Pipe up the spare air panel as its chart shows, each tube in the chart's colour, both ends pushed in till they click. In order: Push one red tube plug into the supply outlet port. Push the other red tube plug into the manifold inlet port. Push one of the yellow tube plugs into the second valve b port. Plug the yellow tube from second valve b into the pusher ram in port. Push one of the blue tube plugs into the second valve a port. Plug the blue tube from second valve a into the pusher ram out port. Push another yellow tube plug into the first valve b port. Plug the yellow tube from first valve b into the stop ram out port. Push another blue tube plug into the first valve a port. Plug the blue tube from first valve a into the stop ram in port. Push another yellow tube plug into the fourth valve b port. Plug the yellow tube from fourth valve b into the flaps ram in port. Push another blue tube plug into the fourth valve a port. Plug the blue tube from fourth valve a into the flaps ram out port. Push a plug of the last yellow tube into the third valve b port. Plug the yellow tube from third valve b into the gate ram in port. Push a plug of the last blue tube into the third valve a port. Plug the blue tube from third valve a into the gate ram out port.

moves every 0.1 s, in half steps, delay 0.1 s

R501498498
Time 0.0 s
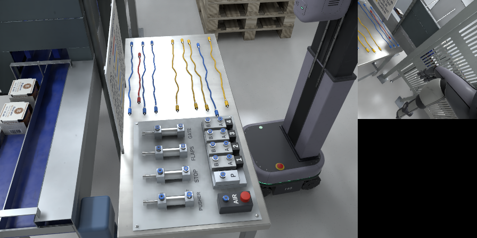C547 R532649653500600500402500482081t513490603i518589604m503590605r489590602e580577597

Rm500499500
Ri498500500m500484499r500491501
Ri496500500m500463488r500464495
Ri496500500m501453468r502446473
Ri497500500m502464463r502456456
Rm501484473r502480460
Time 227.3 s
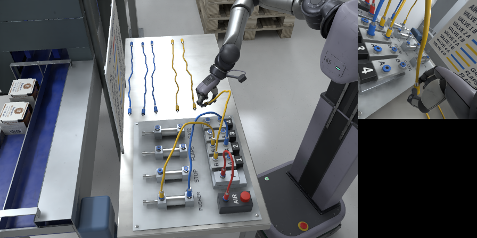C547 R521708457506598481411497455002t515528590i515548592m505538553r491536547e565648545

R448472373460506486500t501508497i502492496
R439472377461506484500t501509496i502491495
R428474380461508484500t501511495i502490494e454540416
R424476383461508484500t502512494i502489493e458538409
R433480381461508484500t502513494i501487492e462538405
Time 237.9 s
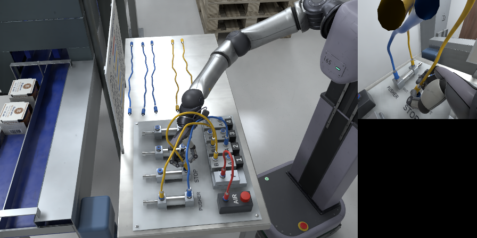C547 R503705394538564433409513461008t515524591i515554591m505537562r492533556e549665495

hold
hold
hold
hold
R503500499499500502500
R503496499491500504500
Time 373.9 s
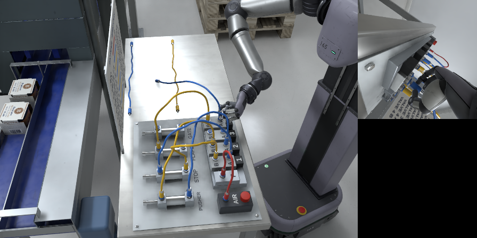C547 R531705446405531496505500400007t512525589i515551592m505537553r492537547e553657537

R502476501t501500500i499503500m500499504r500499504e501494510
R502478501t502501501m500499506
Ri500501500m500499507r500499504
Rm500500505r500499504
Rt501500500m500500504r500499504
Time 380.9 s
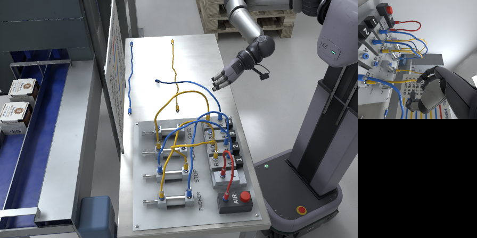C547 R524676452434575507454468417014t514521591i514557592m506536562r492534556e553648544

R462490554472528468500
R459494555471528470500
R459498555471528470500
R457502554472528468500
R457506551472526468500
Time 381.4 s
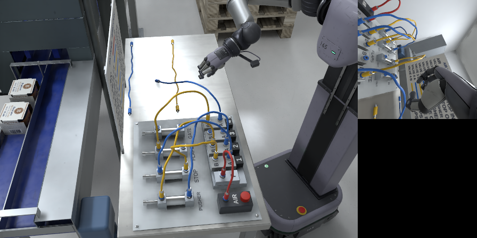C547 R516675463453588502432466435014t514521591i514557592m506536562r492534556e557645554

R455514550472526468500
R454520548471526470500
R453526542471528470500
R453532538471528470500
R453538533472528468500e510508510
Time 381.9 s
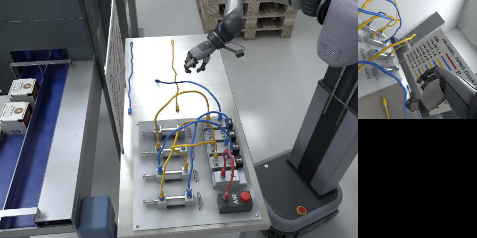C547 R508679472474596491415473455014t514521591i514557592m506536562r492534556e561643559

R456542528474528469500e508514507
R458546524474528469500
R460550521471528470500
R462554518471528470500
R467556513473526471500
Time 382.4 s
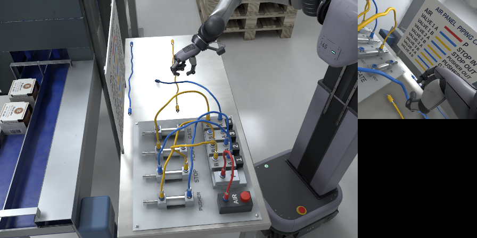C547 R499688477492597476404487477014t514521591i514557592m506536562r492534556e562646560

R475558504478522474500
R484556496481518480500
R492540493488512489500
R499522495494506494500
hold
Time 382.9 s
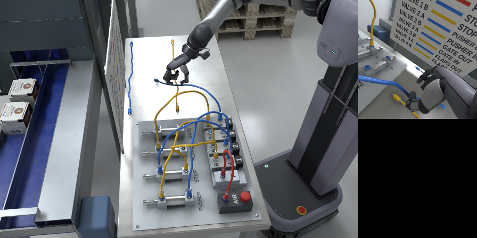C547 R495698477503593463400500491014t514521591i514557592m506536562r492534556e561649557

hold
hold
hold
R504498493 B500498500
R507498488 B501495500
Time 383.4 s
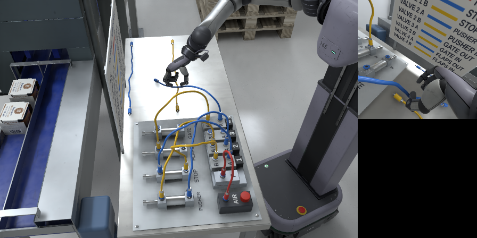C547 R495699477503593463400500492014t514521591i514557592m506536562r492534556e561649557

R512498484 B501492500
R515500478 B501489500
R518500473 B501487500
R520498470 B502486500
R518498469e495516485 B502486500
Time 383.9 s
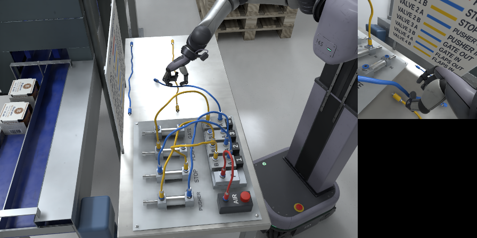C547 R495699478503593463400500492014t514521591i514557592m506536562r492534556e557650560

R518498469e495514485 B501487500
R516500472 B501489500
R515498478 B501492500
R512498484 B501495500
hold
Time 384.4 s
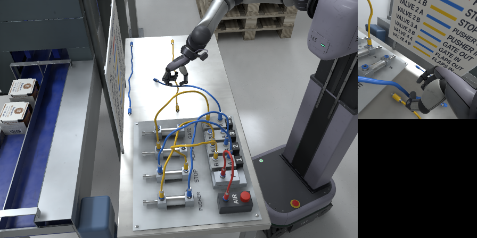C547 R495699478503593463400500492014t514521591i514557592m506536562r492534556e553652562

hold
hold
hold
hold
hold
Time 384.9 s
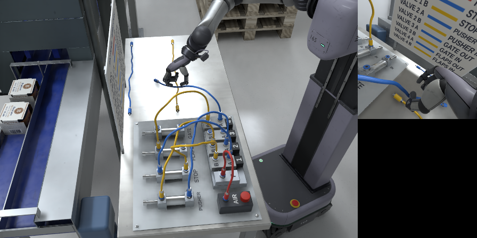C547 R495699477503593463400500492014t514521591i514557592m506536562r492534556e553652562

hold
R491482504503496502500
R478470510510490503500
R461468524515482506500
R450476538519476506500
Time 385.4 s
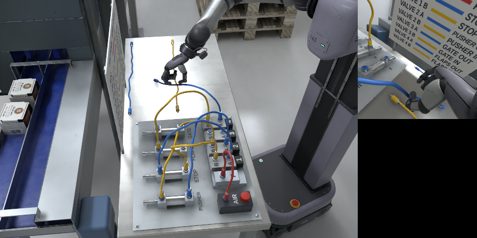C547 R492696479503594466401499487014t514521591i514557592m506536562r492534556e552650562

R446494554523472508500
R446506566526470510500
R453520574529468510500
R460526578529468510500e507498511
R468530583529468510500
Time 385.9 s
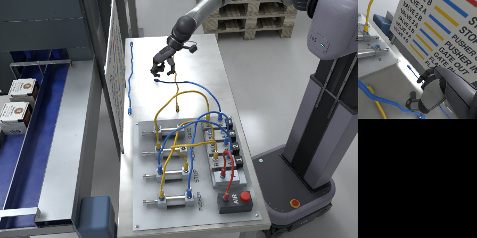C547 R482697492503599484406497467014t514521591i514557592m506536562r492534556e552647563

R475534585528466511500
R479540580528468511500
R483548571526468510500
R489554551523476508500
R494554531516482504500
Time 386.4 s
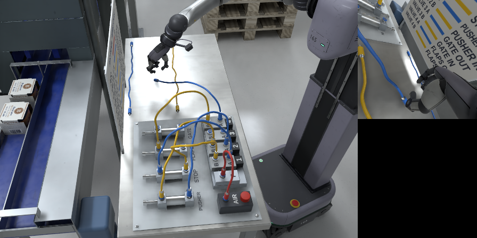C547 R477706508497600502415499447014t514521591i514557592m506536562r492534556e554647566

R498540515510490503500
hold
hold
hold
hold
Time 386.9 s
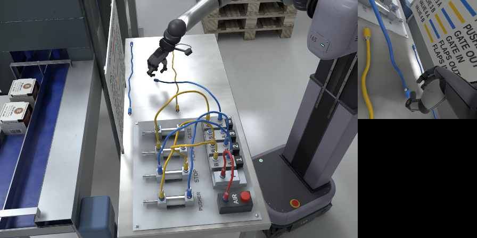C547 R476711510496600506418500443014t514521591i514557592m506536562r492534556e554648565

hold
hold
hold
R501500498
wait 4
R499512502503500502500t500502499i500498499
R494526506507502504500t501505499i501496499m500500499r500500499
R493540508507502504500t500502500i500499500m500500501r500499500
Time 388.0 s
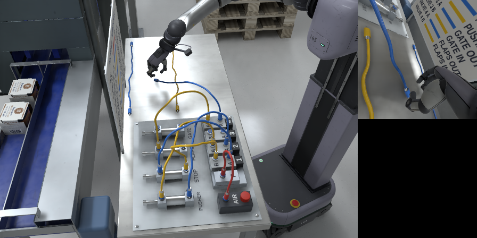C547 R476713511495600507418500443012t514521590i514557591m506536562r492534556e554649565

R492544507507502504500t501504499i501496499m500500499r500500499
R494542506t500499501i499501501m500500501r500500501
R497536505i500501501
hold
Rt500499500i500501500
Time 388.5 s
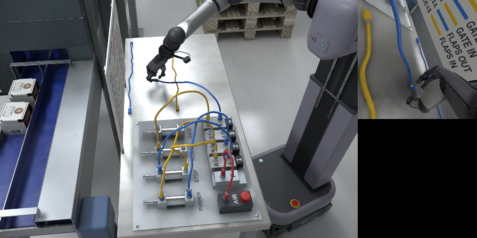C547 R474721512493599511417500444010t514523591i515555592m506536562r492534556e553652562

hold
R501500498
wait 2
Rt500505500i500495500
hold
Ri500495500
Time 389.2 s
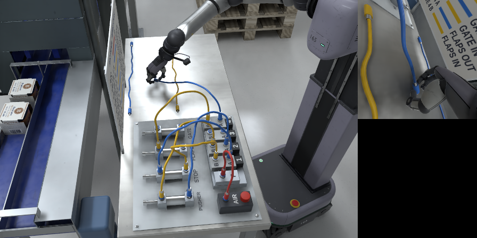C547 R474722512493599511417500444007t514525591i515554592m506536562r492534556e553652562

Ri500495500
Ri500495500
Rt500499499i500498499r500500499
Rt501505496i501494495m500500498r500500498
Rt502511493i503489492m500500497r500500497
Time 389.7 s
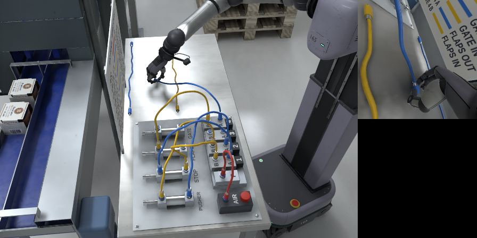C547 R474722512493599511417500444004t514526591i515549592m506536562r492534556e553652562

Rt502513493
Rt502513494i503487493m500500497r500500498
Rm500500497r500500498
Ri502487493r500500498
Rm500500497r500500498
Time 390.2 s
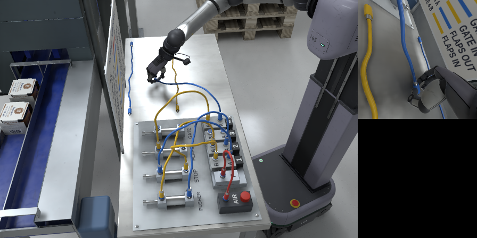C547 R474722512493599511417500444001t515528589i515548591m506536558r492534552e553652562

hold
Rm500500497r500500498
R503494499
R501482498e504504505
R501464494497500501500m500501499r500501498e504496509
R501452478490502497500
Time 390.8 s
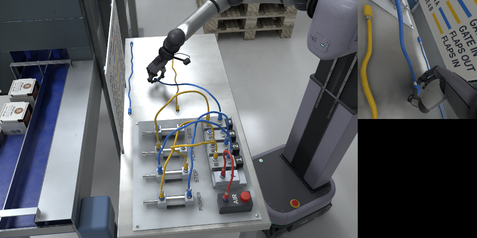C547 R474721512493599511417500444001t515528589i515548591m506536554r492534549e553652562

R504444456481502494500
R506446425472504489500
R507450400464504486500m500501499r500501499
R509456383459504483500
R513460376457506482500
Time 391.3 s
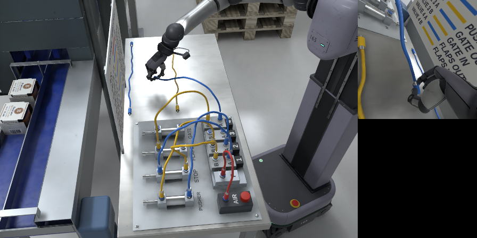C547 R475711500499600495416497446002t515528589i515548591m506538553r492535547e551651559

R519462375457506482500e484518459
R526462374455506481500
R537466376455508481500
R547472377455508481500
R559478382457508482500
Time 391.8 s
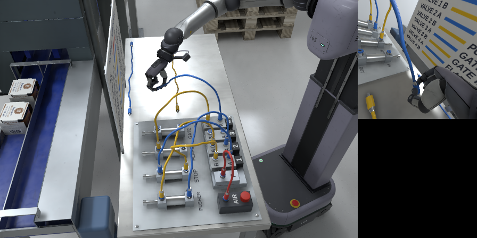C547 R480704474511593465413492452002t515528589i515548591m506538552r492536547e548654552

R566482386458508481500
R572488387458508481500e504534477
R572490387457508478500e505540471
R566494381457510478500e503544458
R556496378457508478500e502546444
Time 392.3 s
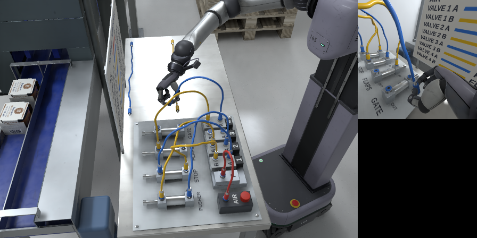C547 R493700450521576439409492459002t515528589i515548591m506538552r492536547e548660546

R542500374460506477500e502544425
R529502374462504478500e501540410
R519504382467502481500e501532406
R513508397476502486500e503526410
R508516422484500491500
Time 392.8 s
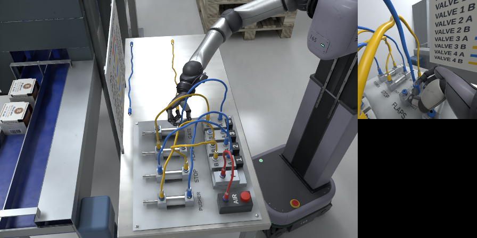C547 R500700425529554421407497464002t515528589i515548591m506538552r492536547e549668530

R506522446
R504520470
hold
hold
hold
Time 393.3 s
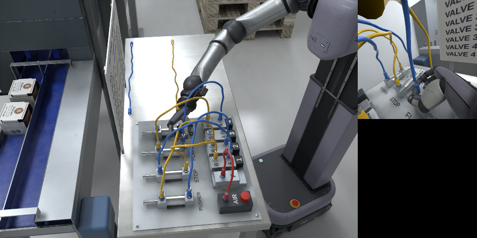C547 R501703416530549418407497464002t515528589i515548591m506538552r492536547e550670522

hold
hold
Rt501512495i503487491
hold
hold
hold
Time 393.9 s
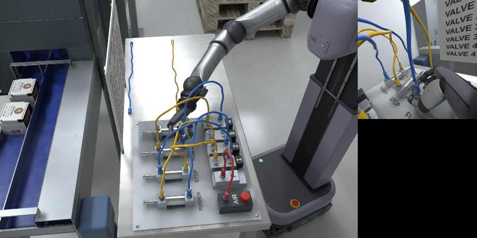C547 R501703416530549418407497464002t514528589i515548591m506538552r492536547e550670522

hold
hold
hold
hold
hold
hold
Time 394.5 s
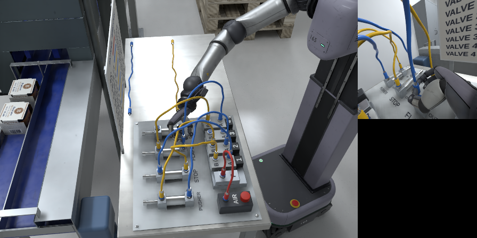C547 R501703416530549418407497464002t514528589i515548591m506538552r492536547e550670522

R502508497500502500500
R502516497498502499500
R502520497
R501516498498500499500
R501514498
R502514501
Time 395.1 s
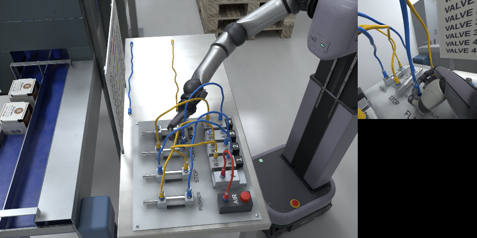C547 R501706416530548418406498465002t514528589i515548591m506538552r492536547e551672520

R503516499
R503520499
hold
R504516500
hold
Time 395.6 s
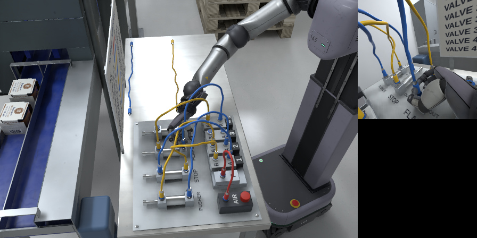C547 R501708416530548417406497465002t515528589i515548591m506538552r492536547e552674519

hold
R503506499t501509497i502490494
R503500499t500503499i501496498
R501500498500502500500t500499500i500501500
R502498497500502500500t500498500i499502500
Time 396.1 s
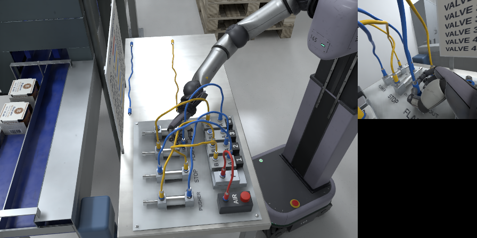C547 R501708416530548418406498465003t516527589i516548591m506538552r492536547e552673520

R504490498504500500500t499496501i499503500
R504480500507500500500
R505472503511498502500t499498500i499502500
R504472505512500500500t500501500i499503500m500499502r500499502
R504478505m500499503
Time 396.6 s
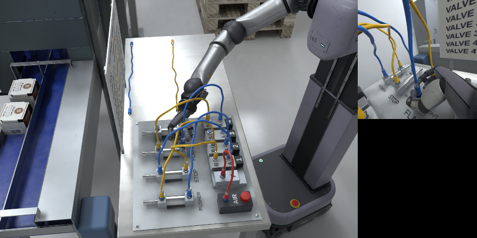C547 R501705416530552420406499465009t515524590i515552591m506538553r492536547e549669522

Rr500499502
Ri500501500m500500505r500499504
Rm500500505r500499505
Rm500500505r500499505
Rt500499500m500500504
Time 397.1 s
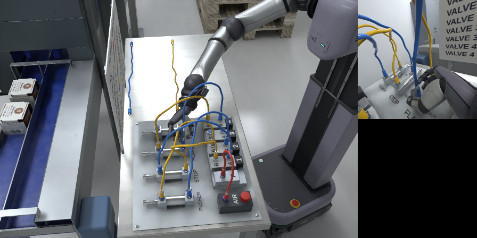C547 R501704417530553421406500465008t515525590i515554591m506537559r492534553e548667523

Rr500500502
R500498500500498500500t500504501i501496501
R496498500r500500501
R496496500499498502500i500495500
Ri500494500
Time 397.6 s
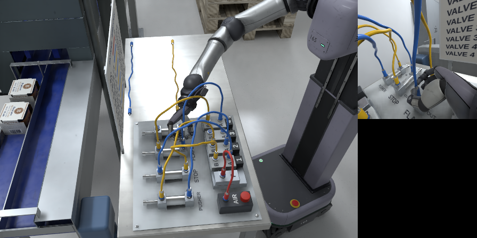C547 R501703417530553421407500464003t515528591i515550592m506537562r492534555e548667522

Ri500494500
Rt500502500i501495500
Rt500500499i501498499
Rt500505497i501494496m500500499r500500499
R504500498t501509495i502491494m500500497r500500497
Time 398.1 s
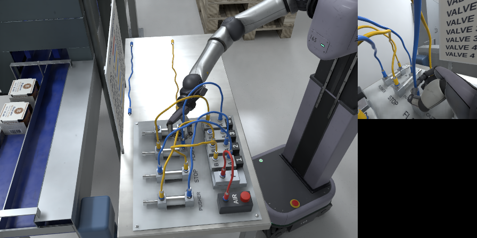C547 R500703417530553421407499464000t515528591i516546592m506537562r492533555e548667522

Rt501510495i502490494
R506500497i501491495m500500497
R505504499m500500497r500500498
R504510500t500506498i501494497r500500498
R502516501t500504499i501496499m500500497r500500498
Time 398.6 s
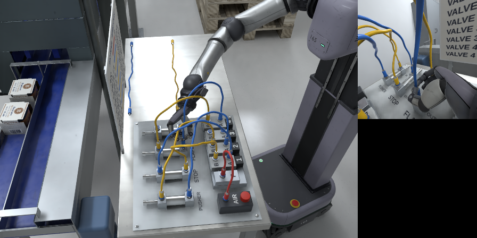C547 R501704417530553421407499464000t515529590i516545591m506537557r492534551e548667522

R502520501501498498500t500505498i501495498r500500498
R502526501t500506498i501494497m500500498r500500498
R502530501t500507497i501493496m500500498r500501498
R502532501t500508497
R504534500i501492496m500501498r500501499
